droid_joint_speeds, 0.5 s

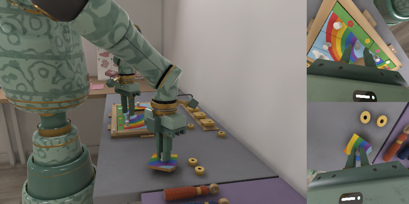R joints 79 68 -112 105 91 -67 33, 374 -378 45, -1 0 -100, 49 -87 0, 14. L joints 74 4 -110 101 90 -90 -17, 297 -38 54, 1 1 -100, -52 85 0, 36. Torso joints 372. Base. Camera 266 -912 357, 15 95 -29, 99 -16 -1

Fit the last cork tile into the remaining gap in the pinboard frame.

[0.17, -0.35, -0.02, 0.38, 0.00, -0.32, 1.34, 1.00, 0.20, 0.58, 0.07, 0.22, 0.13, 0.08, 0.64, 0.68, -0.001, 0.000, 0.000, 0.000]
